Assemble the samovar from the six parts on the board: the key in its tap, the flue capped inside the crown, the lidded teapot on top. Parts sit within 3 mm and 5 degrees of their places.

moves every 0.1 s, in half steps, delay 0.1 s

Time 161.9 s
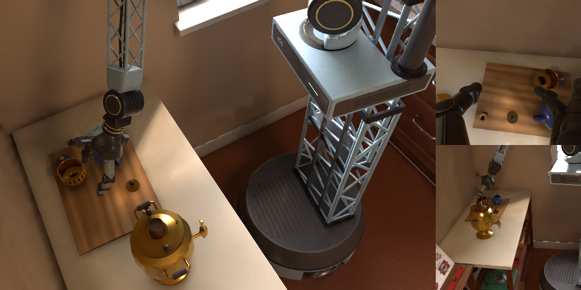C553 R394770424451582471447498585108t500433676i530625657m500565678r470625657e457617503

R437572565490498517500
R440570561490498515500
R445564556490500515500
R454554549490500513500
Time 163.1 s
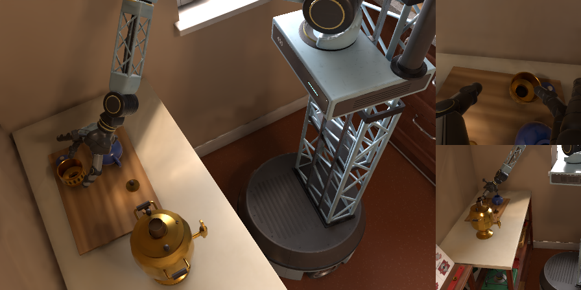C553 R373790444438569463447498585108t500433676i530625657m500565678r470625657e455659538

R472508545500506500500
R470518545500506500500
R477516535
R490506519
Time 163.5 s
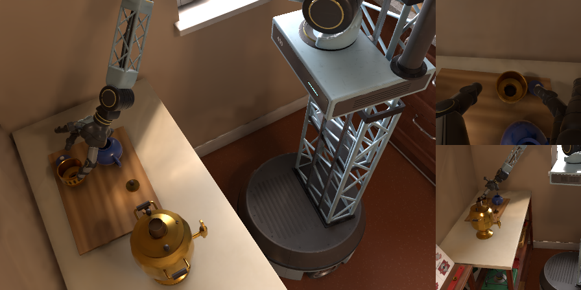C553 R368791453437569465450498587108t500433676i530625657m500565678r470625657e457659541

hold
hold
hold
R495510495
R487522490
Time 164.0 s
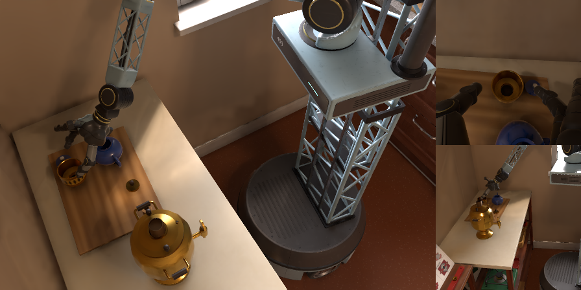C553 R367792454437569465450498587108t500433676i530625657m500565678r470625657e457659542

R483534488
R481536490
R487536492
R489530493500502502500
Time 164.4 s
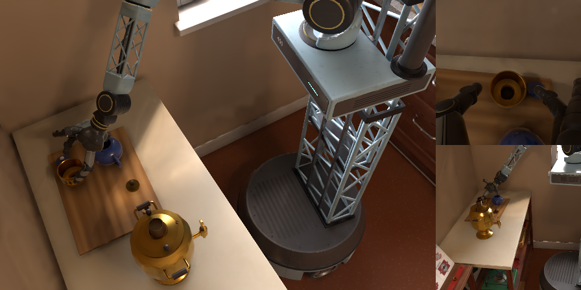C553 R364798452437569465450498587108t500433676i530625657m500565678r470625657e455666539

R495526495
R496520498
R498512498500500500500
hold
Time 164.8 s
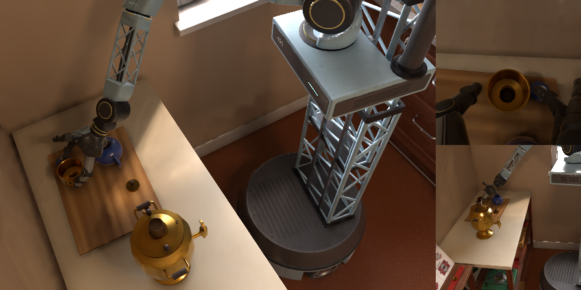C553 R362804451436569466451498587108t500433676i530625657m500565678r470625657e455672538

hold
hold
hold
Rt500512500m500488500
Rm500481500
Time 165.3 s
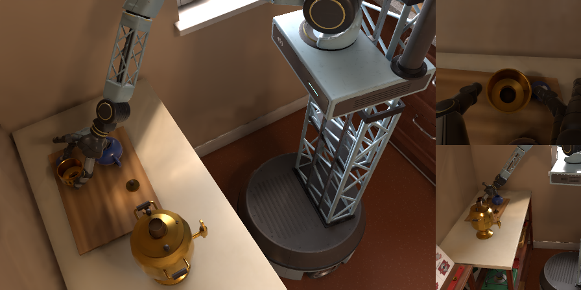C553 R362804451436569466451498587108t500433676i530625657m500565678r470625657e454672537

Rm500482500
Rm500485500
Rt500505499m500484499
Rt500509499m500483499
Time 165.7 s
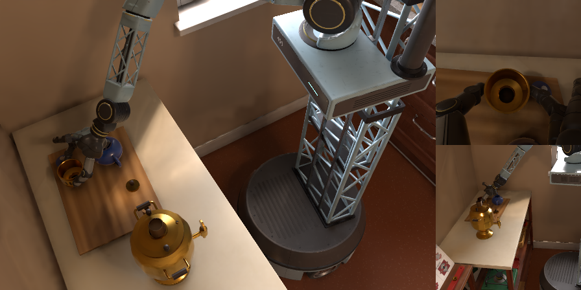C553 R362804451436569466451498587083t500443676i530625657m500548678r470625657e454672537

Rt500514498m500482497
Rt500517498m500482497
Rt500519498
Rt500520499
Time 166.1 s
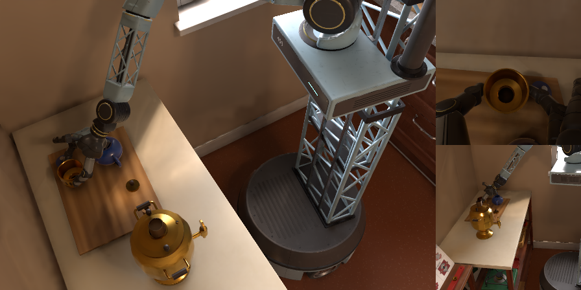C553 R362804451436569466451498587080t500443675i530625657m500547679r470625657e454672537

hold
hold
R502482500
R504462497
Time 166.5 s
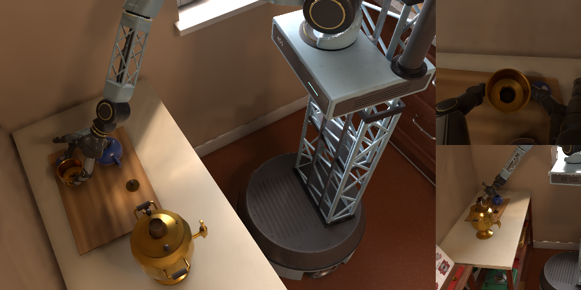C553 R362804451436569466451498587080t500447675i530625657m500550678r470625657e454672537

R520442482
R543434463
R559432447
R566434440e499434480
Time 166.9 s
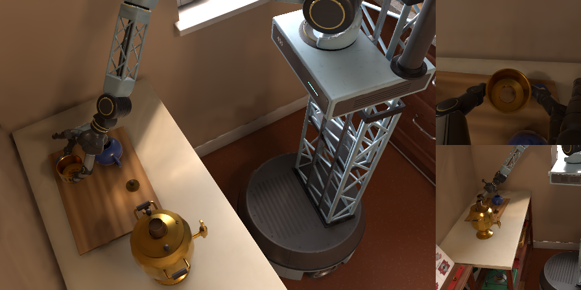C553 R367794447436569466451498587080t500447675i530625657m500551678r470625657e454662537

R568434438e499440478
R568434436e499440474
R570434436
R570436436
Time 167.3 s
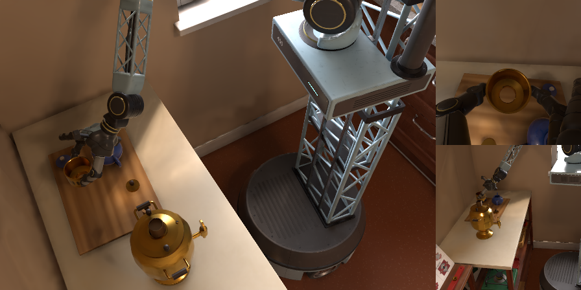C553 R381780435436569466451498587080t500447675i530625657m500551678r470625657e454649532

R570436436
R570436436
R568436438
R568434436
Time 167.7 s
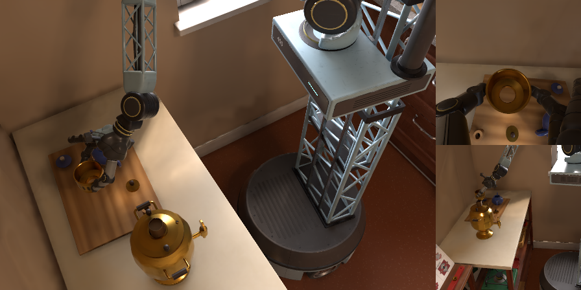C553 R396766421436569466451498587080t500447675i530625657m500551678r470625657e455636525

R570434436e506446452
R570436436e508448451
R568436438e511446447
R568434438e513446445
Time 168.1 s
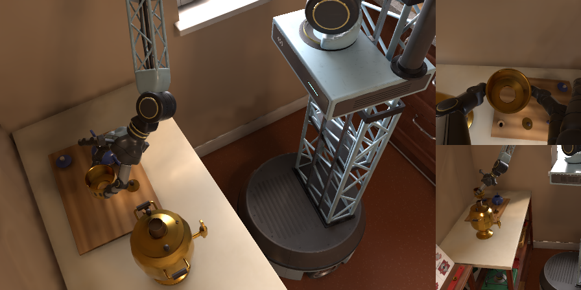C553 R411752408436569466451498587080t500447675i530625657m500551678r470625657e456625515

R570434436e515446443
R568434438e517448442
R568436438e520448440
R570438436e522450438
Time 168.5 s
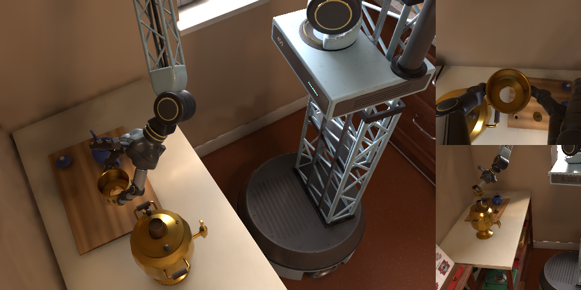C553 R425739395436569466451498587080t500447675i530625657m500551679r470625657e459613503

R573450433e517464432
R577466431e511480425
R573490435502500500500e500500421
R566508442e493518425
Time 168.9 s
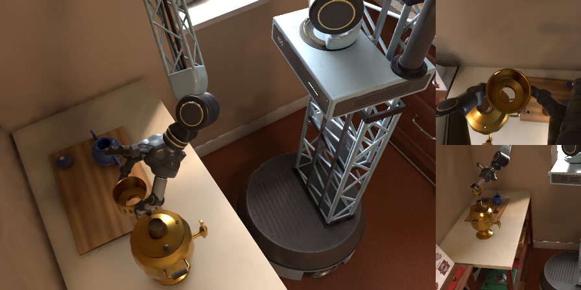C553 R441728381436569465451498587080t500447675i530625657m500551679r470625657e463605489

R548516458
R530516471
R516508488
hold
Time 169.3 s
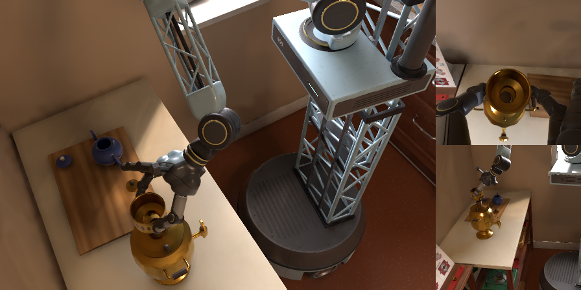C553 R452731371436569466451498587080t500447675i530625657m500551679r470625657e461609476

hold
R500500500
hold
R502506502500500498500
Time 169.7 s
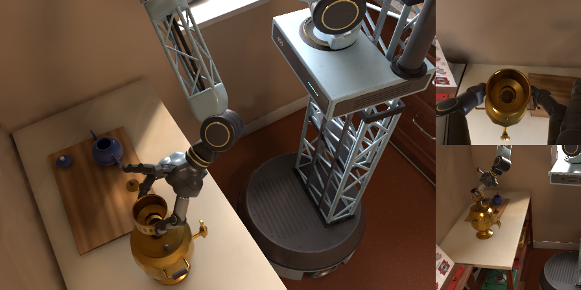C553 R453731371436569466451498587080t500447675i530625657m500551679r470625657e461609476

R501512504
R501518504
R502520502
R502522500
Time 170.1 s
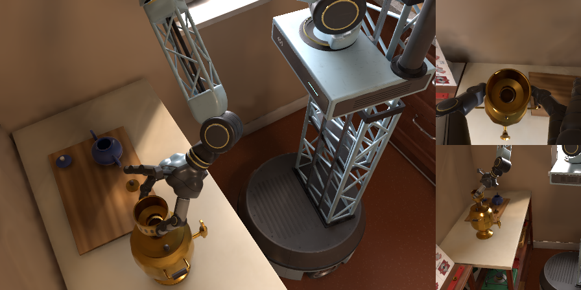C553 R453734372437569466451498587080t500447675i530625657m500551679r470625657e460611475

R502526502
R500528502
R500526500
R500522500
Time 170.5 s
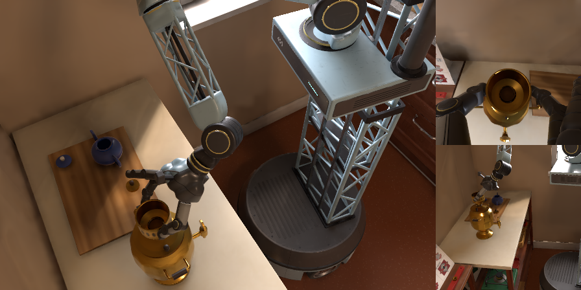C553 R453739372437569466451498587080t500447675i530625657m500551679r470625657e458615474

R502518500
hold
hold
R500502500
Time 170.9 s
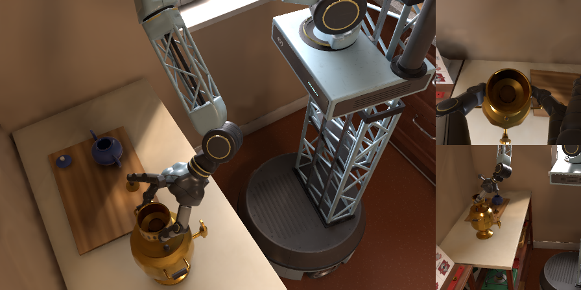C553 R453742372436569466451498587080t500448675i530625657m500551678r470625657e457619472

hold
Rt500487500m500512500
Rt500478498m500519499
Rt500472496m500519499
Rt500485499
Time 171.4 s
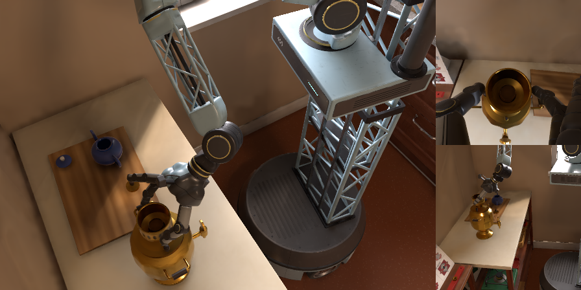C553 R453743372437569466451498587106t500434675i530625657m500563678r470625657e457619472

Rt500500501m500500499
Rt500508502m500496500
Rm500495501
Rt500504501m500497501
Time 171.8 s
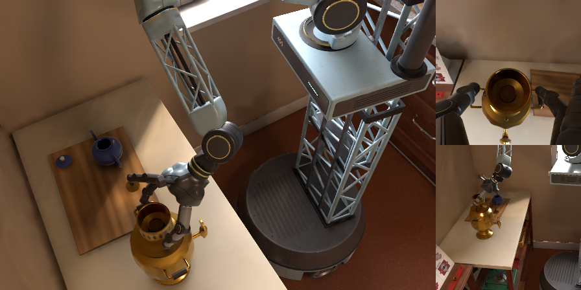C553 R453743372437569466451498587113t500430675i530625657m500567678r470625657e457619472

hold
hold
hold
R500482500t500499500m500499500e503490508
R500460502500502498500t500503500m500496500
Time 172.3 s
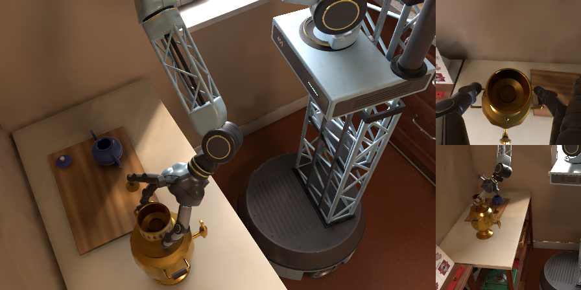C553 R453743372437569466451498587109t500432676i530625657m500564678r470625657e457619472

R497434508501504494500t500507500m500492500
R490422517501508490500t500510500m500490500
R477434541504512486500t500510500m500489500e534430563
R461458568504514482500t500508500m500489500
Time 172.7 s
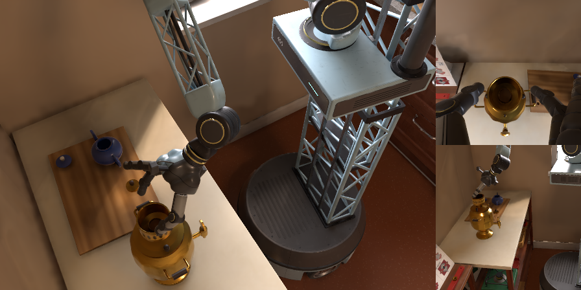C553 R452729374439573469455500589093t500439676i530625657m500556678r470625657e462607478

R451484587504514480500t500507500m500489500
R446502596504512480500t500506500m500488500
R448518596504512480500t500507500m500488500e512490584
R448530594504514480500t500509500m500488500e505502575
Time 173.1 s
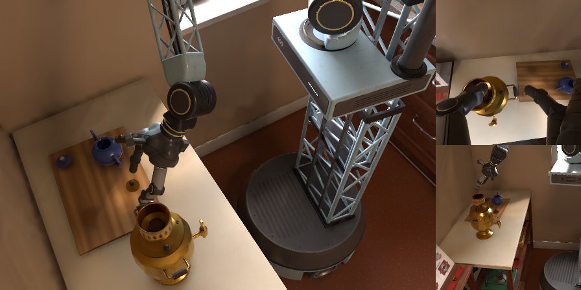C553 R442727393446581477464502593072t500447676i530625657m500542678r470625657e467598495

R450542591504516480500t500511500m500489500e500512561
R453552585504516480500t500512500m500494500e496522552
R458564577506516481500t500512500m500495500e485536542
R459574571506514481500t500512500
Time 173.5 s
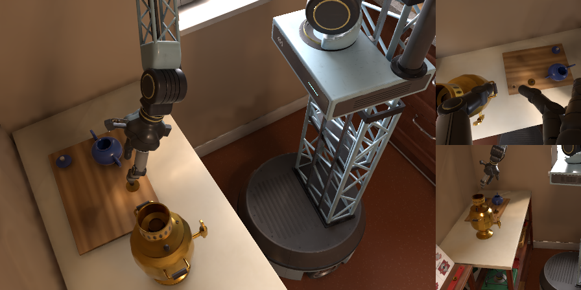C553 R432736412457589485475504597049t500459676i530625657m500531678r470625657e467600509

R464586562504514480500t500503499m500494498
R469590555504514480500t500511497i500495504m500480494r500496504
R474594549504514482500t500502500i500500499m500500501r500500499e467572510
R474598543504514484500t500503501i500501499m500506502r500501499e466576512
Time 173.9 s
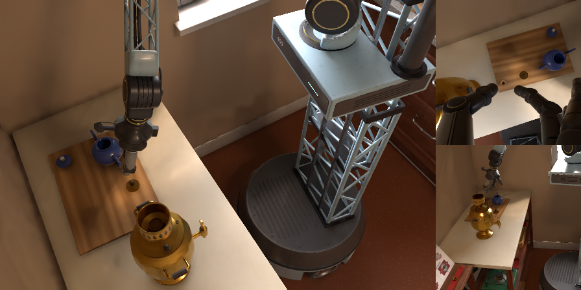C553 R424755425469595493486503599026t500469675i530622659m500518675r470623658e462612515

R477602541504512484500t500501501e467580508
R477600541506512483500e469584504
R477600541506514483500
R477600539504514484500
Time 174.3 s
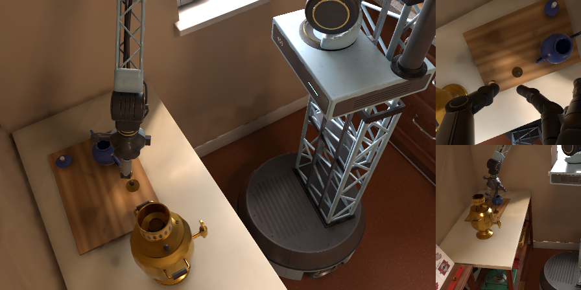C553 R419777434481598498496501600034t500470676i530625657m500527678r470625656e455629517

R479592538504512486500
R482582534503510488500
R485560524501508490500
R490540517501504494500
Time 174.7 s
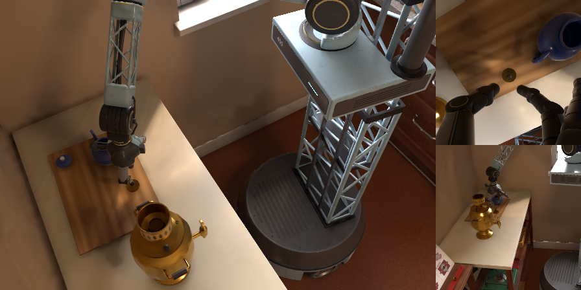C553 R415796441491600502504498600034t500470676i530625657m500528678r470625657e451645518

R497518508500502498500
hold
hold
hold
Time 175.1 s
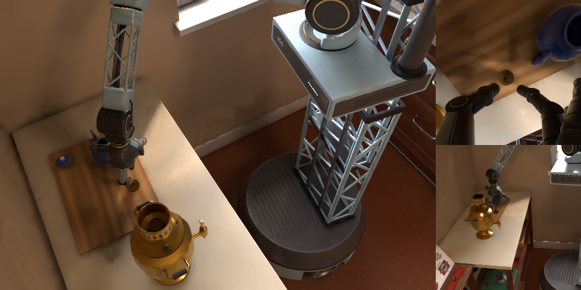C553 R414799443493600502506498600034t500470676i530625657m500528678r470625657e450650518

R498518500
R496536500e495530495
R496546500e493542493
R496544500e493538489
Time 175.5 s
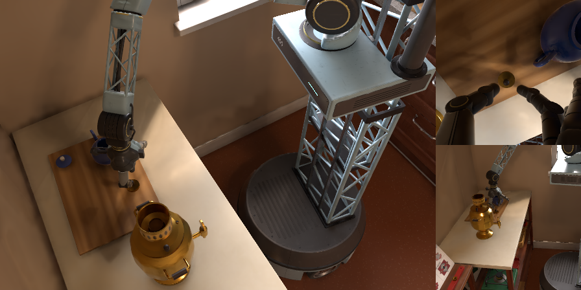C553 R414804443493600502506498600034t500470676i530625657m500528678r470625657e449653518

R500538500e495532491
R500530500
R500518500
hold
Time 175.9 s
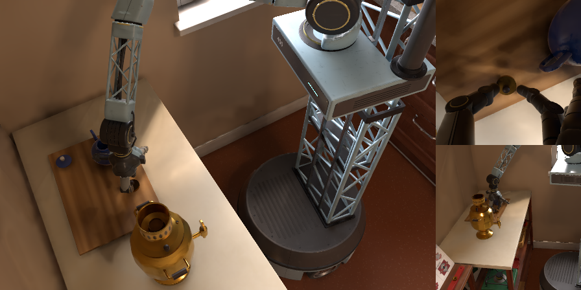C553 R413812443493600502506498600034t500470676i530625657m500528678r470625657e448660516

hold
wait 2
Rt500506500m500497501
Rm500493498
Rt500506500m500493498
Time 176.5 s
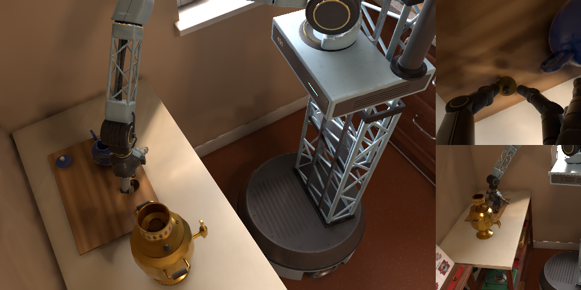C553 R413812443493600502506498600033t500471676i530625657m500527678r470625657e448661516

Rm500493498
Rm500493497
Rt500502501m500493498
Rt500501500m500494498
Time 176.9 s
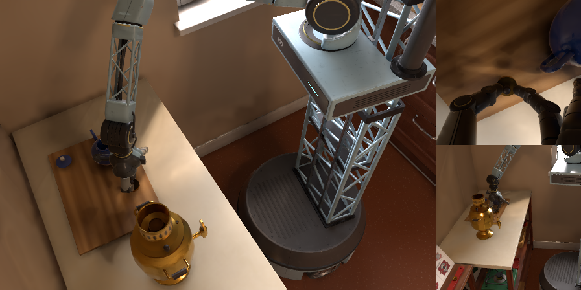C553 R413812443493600502506498600018t500477676i530625657m500518676r470625657e448661516

Rt500501500m500495499
Rm500495499
Rm500495499
hold
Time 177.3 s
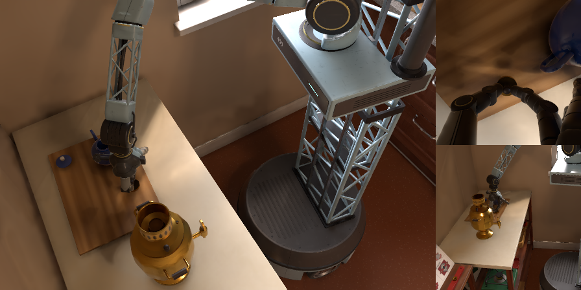C553 R413812443493600502506498600013t500477676i530625657m500513675r470625657e448661516

hold
R500482498
R502460496502496500500t500502499
R508438483502492500500
R518424466500490500500
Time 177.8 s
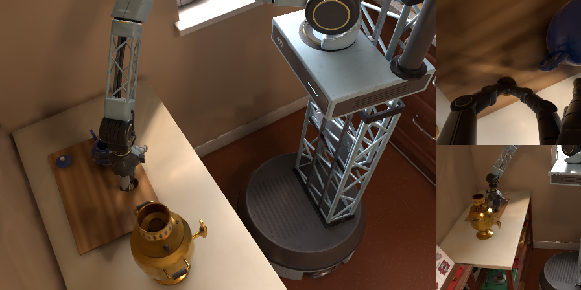C553 R413808442493600502505498600012t500477676i530625657m500512675r470625657e448657516

R524414453500488500500
R529410443502488500500e506440481
R532410439502486498500
R530412439500486498500
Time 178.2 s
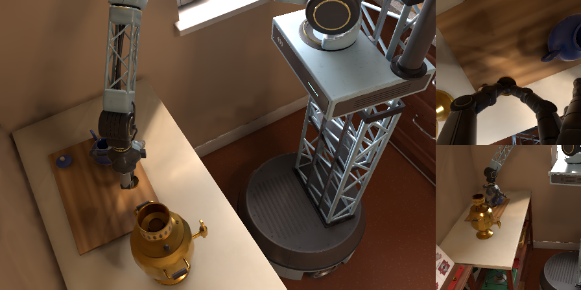C553 R418791433492600502496497600012t500477676i530625657m500512675r470625657e450644513

R530412441500486498500
R532410441500488500500
R532410439502488500500
R530412439502486498500
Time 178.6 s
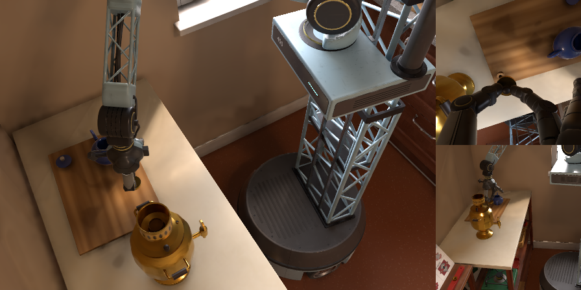C553 R425772421492600502487497599012t500477676i530625657m500512675r470625657e452632508

R530412439500486498500
R530412441500486498500e513460477
R530410441500488500500e515458476
R530412441502488500500e516460472
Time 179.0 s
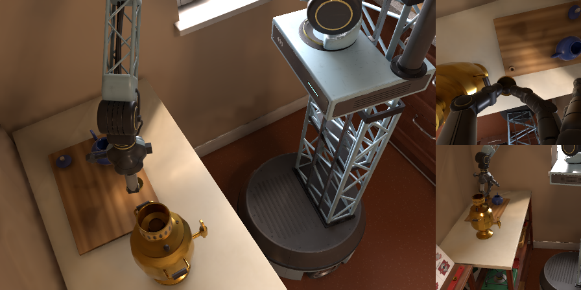C553 R432753408492600502477496597012t500477676i530625657m500512675r470625657e455621502

R530412439502486498500
R530412439500486498500
R530412439500486498500
R532416437500486500500
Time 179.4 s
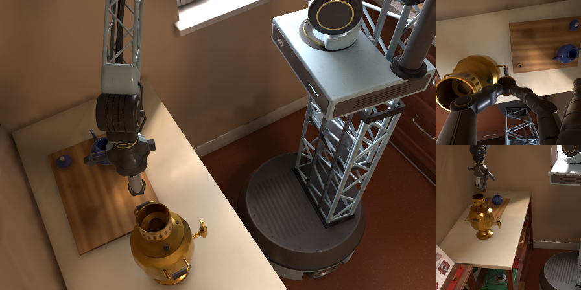C553 R438734395491600502467495594012t500477676i530625657m500512675r470625657e459612495

R537438432502484500500
R537466428502484500500
R534510434500484498500
R527540445500486500500
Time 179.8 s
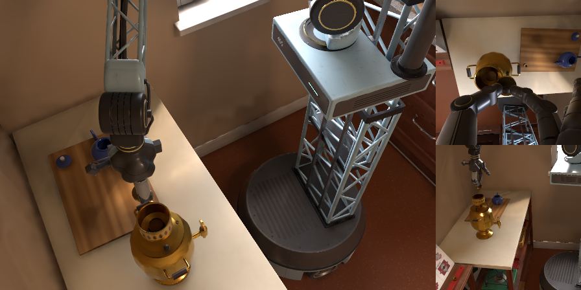C553 R446720381491600502457494590012t500477676i530625657m500512675r470625657e461607486

R519546464500490500500
R513534477500494500500
R507520491
hold
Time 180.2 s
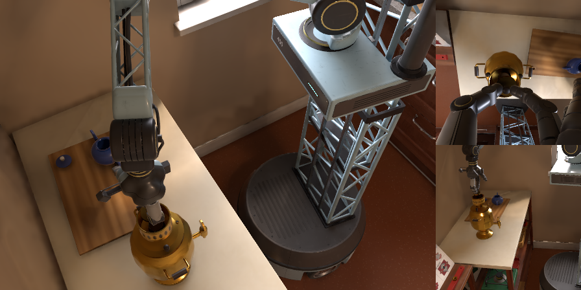C553 R450728372491600502450494586012t500477676i530625657m500512675r470625657e459613476

hold
hold
R502512500
R504526500
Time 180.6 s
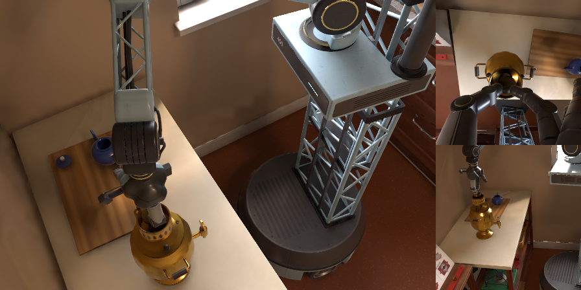C553 R451729371491600501450494586012t500477676i530625657m500512675r470625657e459614476

R504532500
R502530500
R502528500
R502524500
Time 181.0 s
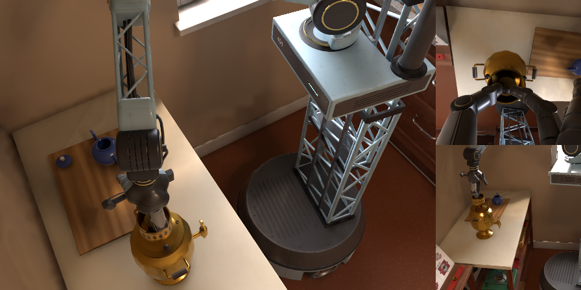C553 R451736371491600502450494586012t500477676i530625657m500512675r470625657e458616475

R502522500
R500520502
R500512502
R500504500
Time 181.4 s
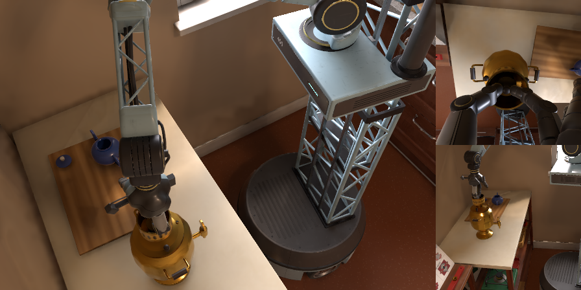C553 R451740371491600501450494586012t500477676i530625657m500512675r470625657e457619473

R500504500t500501500
hold
Rt500495500m500503499
Rt500493500
hold
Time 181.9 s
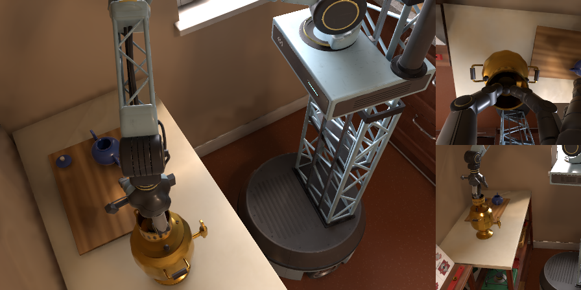C553 R451740371491600501450494586012t500476676i530625657m500512674r470625657e457619473

Rt500493500m500504499
Rt500492501m500504500
Rt500492501m500506501
hold
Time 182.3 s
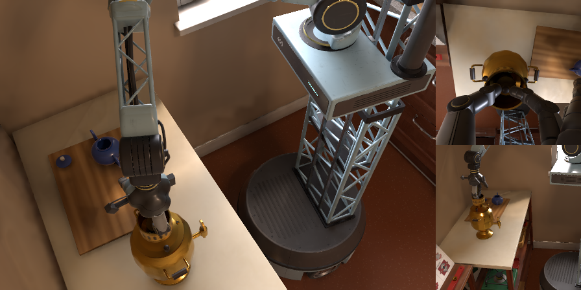C553 R451740372491600502450494586015t500473675i530625657m500512671r470625657e457619473

hold
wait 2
R502486498500500500500t500501501m500511507
R500468498t500502500i500499501m500507505r500499501e505486507
R500450500500502502500t500513496i500494505m500489497r500494505e509478511
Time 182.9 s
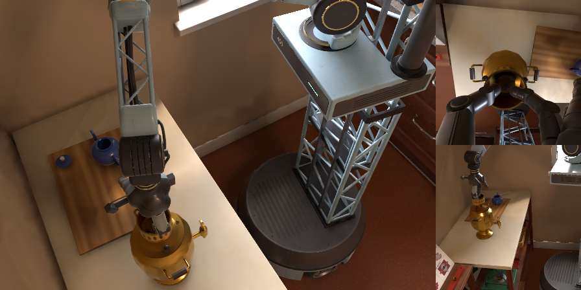C553 R451739371491600502450494586021t500472675i530625657m500516674r470625657e457618474

R495444505t500522492i500493506m500470486r500493506
R481452520499504506500t500498502i500502498m500506503r500501499
R463470536497506508500t500492504
R445486556497508510500i500505496
